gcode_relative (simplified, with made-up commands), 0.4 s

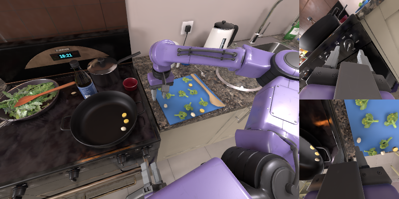R 445 -239 1016, 0 1 -100, -17 -99 -1, 37. L 238 -90 848, 99 -17 0, -11 -63 -77, 56. Base. Head -26 50. Camera 119 -34 1445, 58 -28 -77, -44 -90 0

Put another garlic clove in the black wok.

T1 G91 G1 X-3.9 Y-19.3 Z-31.4 A-0.4 B0.0 C-5.4 S36.8
